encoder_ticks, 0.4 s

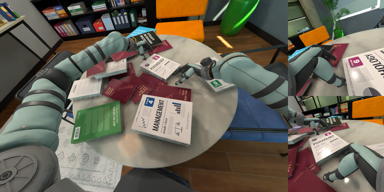R joints 82 40 -52 90 93 -53 76, 608 68 769, -36 72 -59, 93 31 -19, 39, tips 13 3 105, 12 72 105, 5 37 63. L joints 79 68 -51 78 102 -45 36, 738 251 771, 8 -48 -88, -99 8 -14, 40, tips 8 -4 104, 12 -76 105, 5 -36 62. Torso joints 68. Base. Head 24 36. Camera 275 36 1133, 45 32 -83, 37 -92 -16
2979,2502,1460,3077,3101,1447,2916,39,13,3,105,12,72,105,5,37,63,2943,2824,1469,2935,3210,1542,2463,40,8,-4,104,12,-76,105,5,-36,62,68,0,0,2048,2316,2456

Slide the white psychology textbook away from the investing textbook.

3005,2446,1473,2964,3212,1413,2760,48,13,3,105,15,90,102,5,37,63,2939,2869,1433,2979,3130,1593,2579,46,27,2,103,12,-76,105,5,-36,63,67,0,0,2048,2316,2455
